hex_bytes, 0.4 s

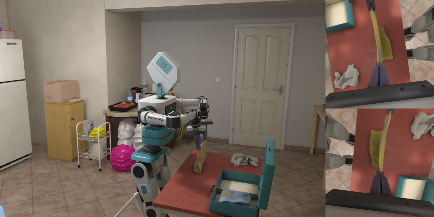R 259 706 1967, 14 99 1, 93 -13 -34, 4. L 336 705 2174, 6 98 -21, -93 13 34, 3. Base. Camera 895, 0 21 98, 100 0 0

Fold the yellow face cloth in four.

7E2A9FA378617FC811FFF799560A317908057F1FFF800800800
